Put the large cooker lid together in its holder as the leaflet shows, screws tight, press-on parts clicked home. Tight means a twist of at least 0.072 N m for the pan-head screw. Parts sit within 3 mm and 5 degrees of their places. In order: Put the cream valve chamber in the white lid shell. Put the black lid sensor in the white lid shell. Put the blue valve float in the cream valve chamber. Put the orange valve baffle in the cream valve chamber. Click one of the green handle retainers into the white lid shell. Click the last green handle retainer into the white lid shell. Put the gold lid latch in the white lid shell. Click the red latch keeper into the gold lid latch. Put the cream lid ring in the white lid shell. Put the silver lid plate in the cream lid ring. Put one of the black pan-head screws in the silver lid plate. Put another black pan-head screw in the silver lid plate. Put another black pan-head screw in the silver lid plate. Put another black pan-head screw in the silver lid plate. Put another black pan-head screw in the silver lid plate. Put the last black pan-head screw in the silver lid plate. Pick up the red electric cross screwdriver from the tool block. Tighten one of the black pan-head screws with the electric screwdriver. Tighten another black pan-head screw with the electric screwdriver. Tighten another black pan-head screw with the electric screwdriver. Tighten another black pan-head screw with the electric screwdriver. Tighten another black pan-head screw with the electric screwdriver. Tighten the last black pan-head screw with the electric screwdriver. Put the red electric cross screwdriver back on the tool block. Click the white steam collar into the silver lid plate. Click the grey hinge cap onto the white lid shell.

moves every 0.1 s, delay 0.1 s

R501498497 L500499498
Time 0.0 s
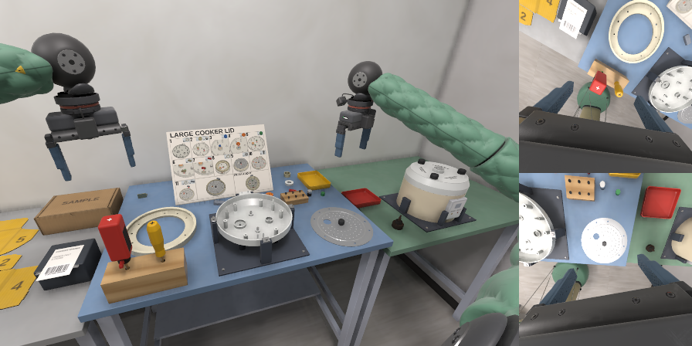C527 R573571427500600500583500555110e655568346 L414559367500600500583500555110e339522266 E466527

R501499497
hold
R500499498e501489500 Le502500506
Re500490500 Le501498506
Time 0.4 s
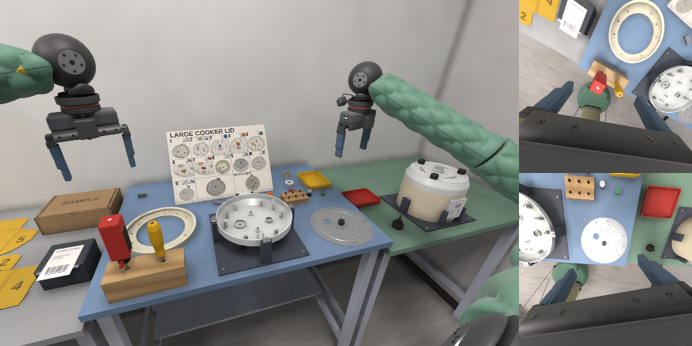C527 R574571427500600500583500555110e655569346 L415559367500600500583500555110e339522267 E466527

Re500491500 L499499498e501497506
R500500497e500492499 Le501497506
Re500491499 Le501495506
Re499490499 Le501493506
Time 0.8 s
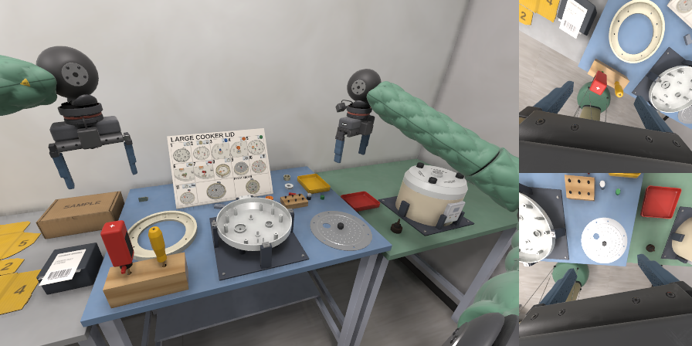C527 R574577427500600500583500555110e655575346 L414564367500600500583500555110e338526266 E466527

Re499491499 Le501494506
Re499490499 Le501494507
Re499489499 Le501493507
Re499489498 Le501493507
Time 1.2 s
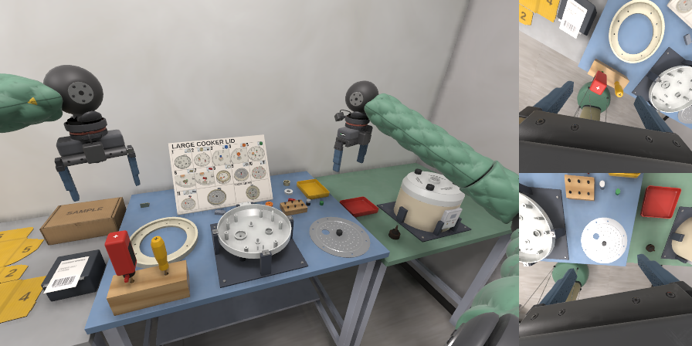C527 R574585427500600500583500555110e654583345 L414572367500600500583500555110e337529267 E466527

Re499489498 Le501492507
Re499488498 Le501492507
R500499498e499487498 Le501492507
Re499486498 Le501491507
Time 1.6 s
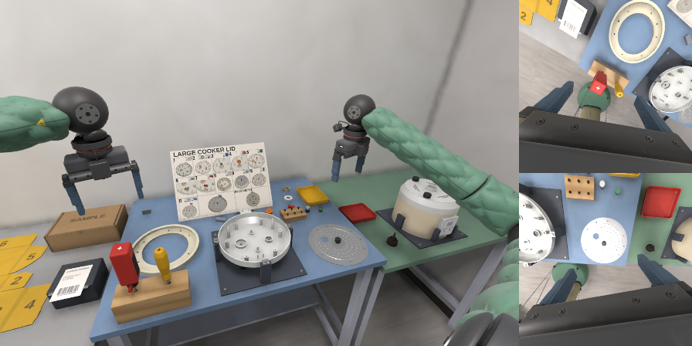C527 R574594427500600500583500555110e654591343 L414581367500600500583500555110e336534267 E466527

Re499486498 Le501491507
Re499486498 Le502492507
Re499486498 Le502492506
R500498498e499487499 Le502494506
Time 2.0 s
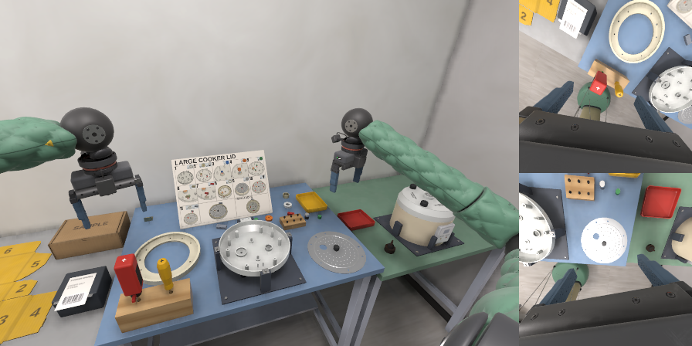C527 R574604427500600500583500555110e653597341 L414591367500600500583500555110e335539267 E466527

Re499488500 Le502495506
Re499489501 Le503497506
R500497498e499490501 Le503497506
Re499491502 L500497498
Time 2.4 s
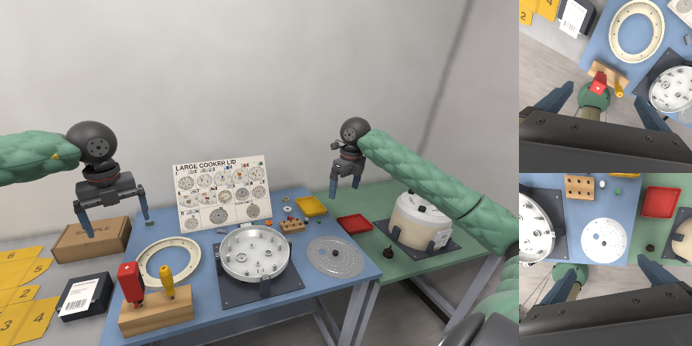C527 R574610427500600500583500555110e653600339 L415597367500600500583500555110e335541267 E466527

hold
hold
hold
hold
hold
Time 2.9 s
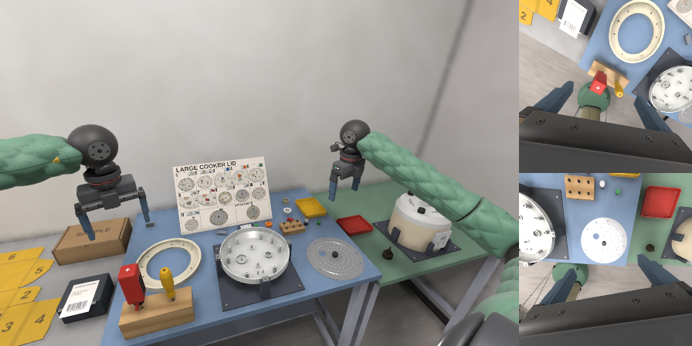C527 R574611427500600500583500555110e653601338 L415598366500600500583500555110e335542267 E466527

R499498498
R498498497 L498498496 B501500499
R495498497500499500500 L497499493500499500500 B503500497
R493498497 L495499491 B504499494
R490498497500498500500 L493499489500498500500 B505499492
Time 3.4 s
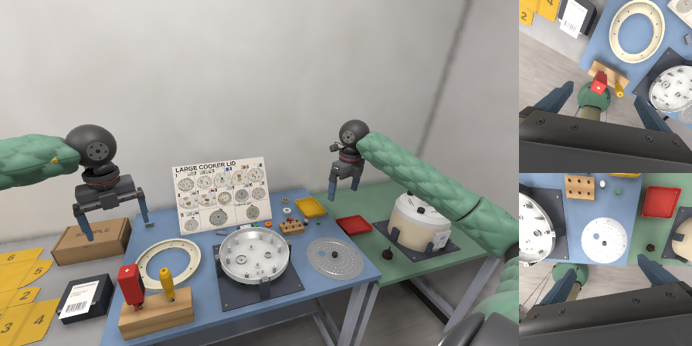C527 R573611427500600500583500556110e653600339 L414598365500600500583500556110e334542267 E466527

R489498496 L493498485500498500500 B507499490
R486498495501498500500 L492498481500498500500 B509499488
R484498494500497500500 L490499479500497500500 B510498486
R482498493500496500500 L489499477500497500500 B512498484
